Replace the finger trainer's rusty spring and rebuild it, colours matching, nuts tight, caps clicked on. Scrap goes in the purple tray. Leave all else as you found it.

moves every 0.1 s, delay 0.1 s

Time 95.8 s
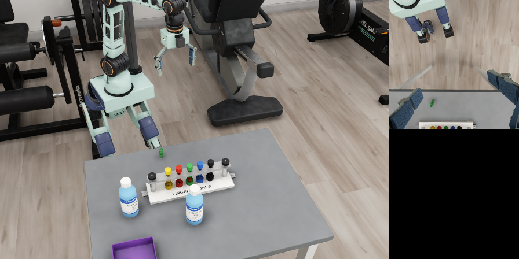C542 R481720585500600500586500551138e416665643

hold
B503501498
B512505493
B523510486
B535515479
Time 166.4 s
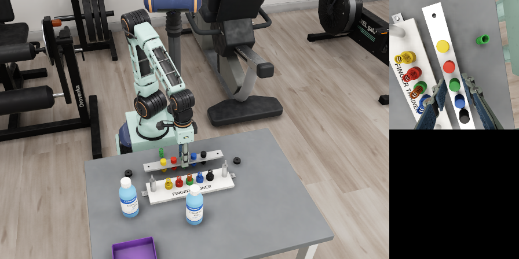C542 R490771508500600500475500597036e447664576

R500505500
R500505500
R500505500
R500504500
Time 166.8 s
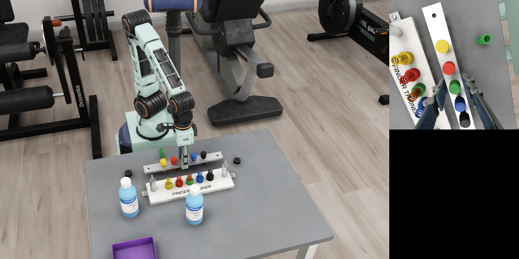C542 R489773508500600500475500597036e448664576

R500504500
R500499500
hold
hold
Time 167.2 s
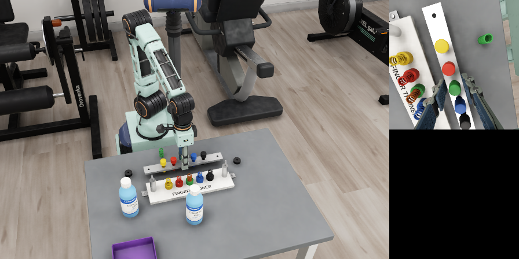C542 R490774508500600500475500597036e448664575

hold
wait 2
R500500500500500500514
hold
hold
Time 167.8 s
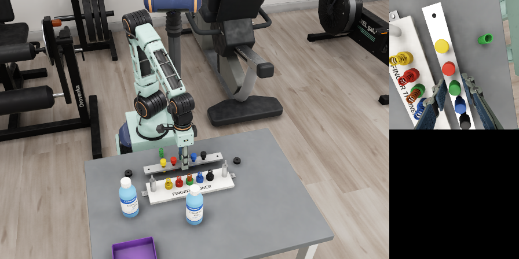C542 R490774508500600500475500597036e448664575

hold
R500499500
R500495500
R500489500
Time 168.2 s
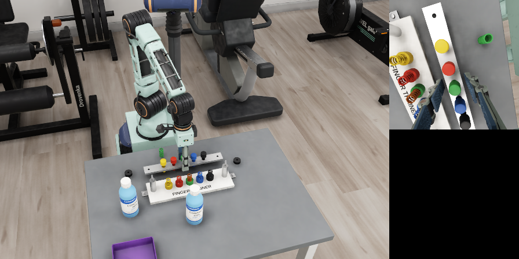C542 R490774508500600500475500597050e448664575

R500483500
R500480500
R500478500
R500478499501500500495
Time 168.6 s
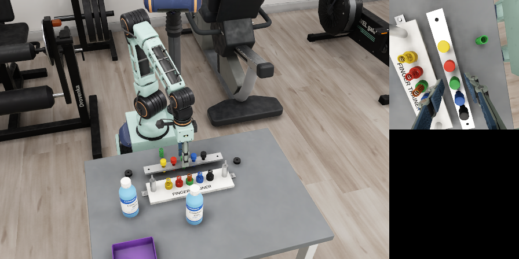C542 R490768508500600499475501597050e446664578

R502479493
R504482484500500500487
R508488471
R510495461500500500492
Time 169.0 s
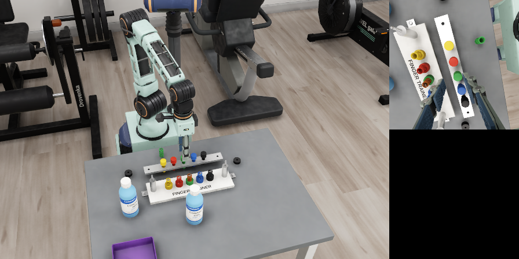C542 R490759505501600500475500597039e446664577

R511504459
R509510466
R506512479
R503511490
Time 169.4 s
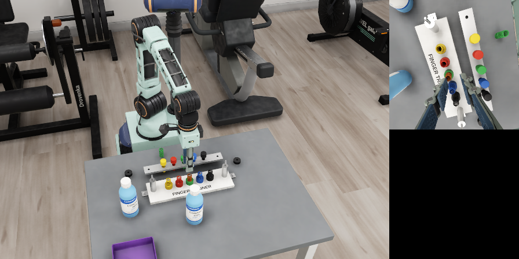C542 R494759489500600501475499597031e458665565

R500506497
hold
hold
hold
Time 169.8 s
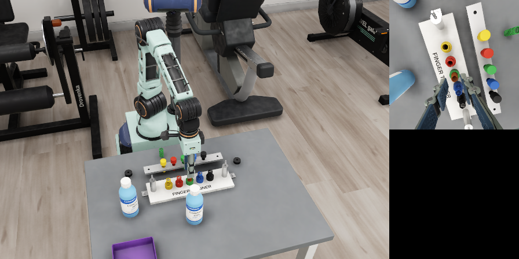C542 R495762486500600500475500597031e460665563

R500504501
R500508501
R500514500
R500518500
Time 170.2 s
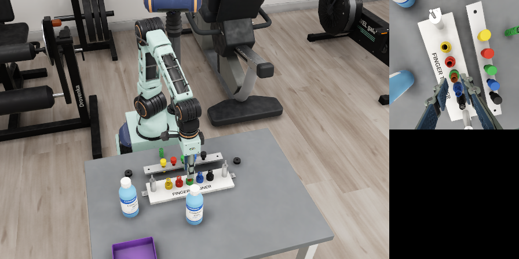C542 R495764487500600500475500597031e461665563

R500515500
R500510500
R500505500
hold
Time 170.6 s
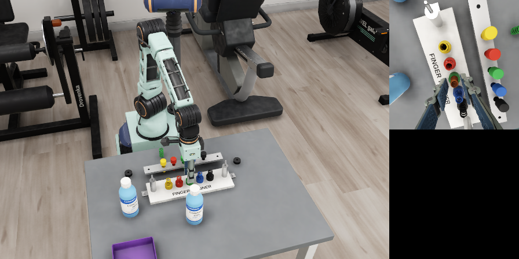C542 R495770486500600500475500597031e462665561

hold
R500500500500500500481
hold
hold
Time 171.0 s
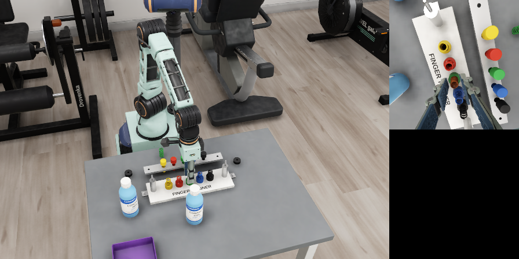C542 R495770486500600500475500597026e462665561

hold
hold
hold
R500500500500500500493
R500500500500500500504
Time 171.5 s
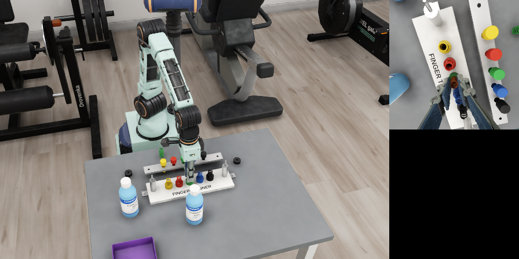C542 R495770486500600500475500597017e462665561

hold
hold
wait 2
R500494500
R500487500
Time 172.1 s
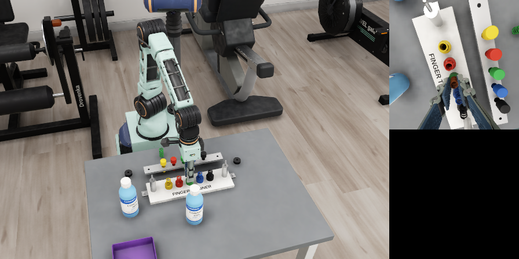C542 R495770486500600500475500597017e462665561

R500480500
R498476498
R493469490
R486465481
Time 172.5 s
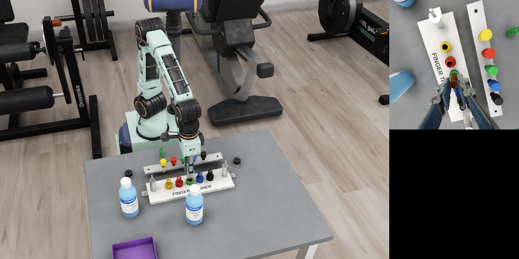C542 R495763486500600500475501597017e460665563

R478469470
R473478461
R470488455
R470495453
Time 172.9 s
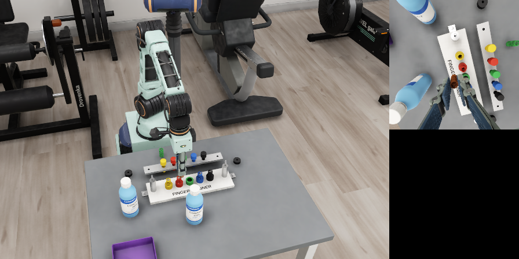C542 R486750474501600500475500597017e462666558

R471498452
R474500451
R476501450
R477501449e508524453
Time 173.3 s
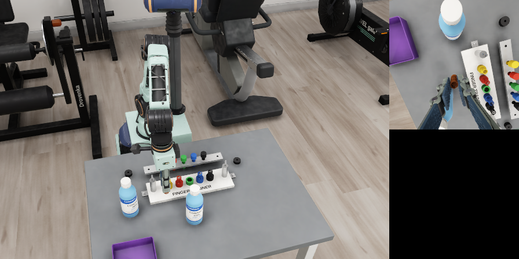C542 R474748454500600501475500597017e468671541

R479500449
R482501448
R483505447
R485511448
